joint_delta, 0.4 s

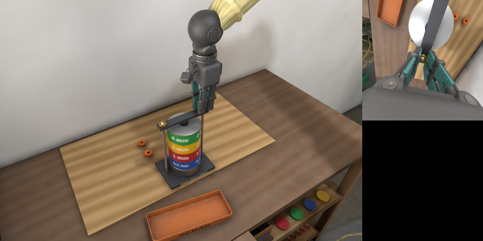R joints 157 37 19 119 130 58 -3, 619 -292 256, 0 0 -100, 65 -76 0, 17. Torso joints 596. Base. Camera 552 348 748, 16 -74 -65, -98 -18 -3

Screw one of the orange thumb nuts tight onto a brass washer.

R501501502498501504495526 B500500500
